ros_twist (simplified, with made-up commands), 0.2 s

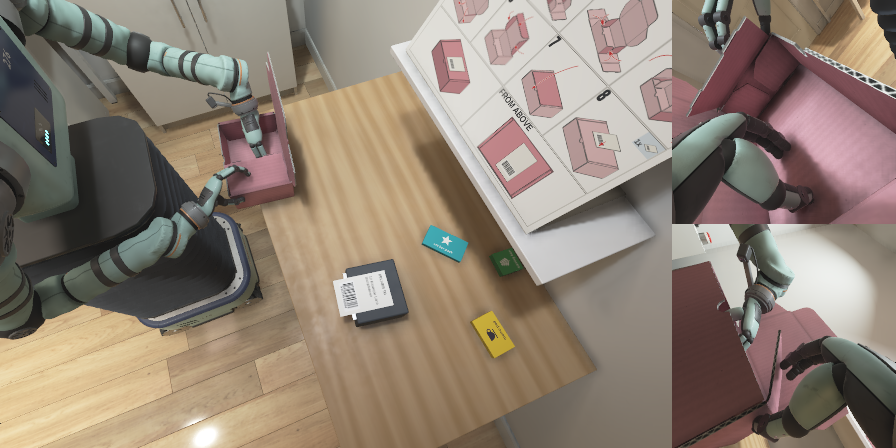R 353 -102 825, 77 15 -61, 45 56 70, 56, tips 12 6 104, 18 77 105, 3 73 105. L 423 30 755, 11 -1 -99, 1 100 -1, 45, tips 13 -11 105, 18 -68 105, 3 -68 105. Base. Camera 418 -537 1506, 15 36 -92, 93 -36 1

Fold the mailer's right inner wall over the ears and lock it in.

right_twist: {linear: {x: 0.020, y: 0.034, z: -0.038}, angular: {x: -0.52, y: 0.28, z: 0.07}}
right_gripper: {position: 0.056}
right_thumb: {thumb_x: 0.000, thumb_y: 0.000, thumb_z: 0.000}
right_index: {index_x: 0.000, index_y: 0.000, index_z: 0.000}
right_middle: {middle_x: 0.000, middle_y: 0.000, middle_z: 0.000}
left_twist: {linear: {x: -0.002, y: 0.006, z: 0.001}, angular: {x: 0.00, y: 0.00, z: 0.00}}
left_gripper: {position: 0.042}
left_thumb: {thumb_x: 0.001, thumb_y: -0.006, thumb_z: 0.000}
left_index: {index_x: -0.003, index_y: -0.007, index_z: 0.001}
left_middle: {middle_x: 0.000, middle_y: 0.000, middle_z: 0.000}
cmd_vel: {linear: {x: 0.000, y: 0.000}, angular: {z: 0.00}}
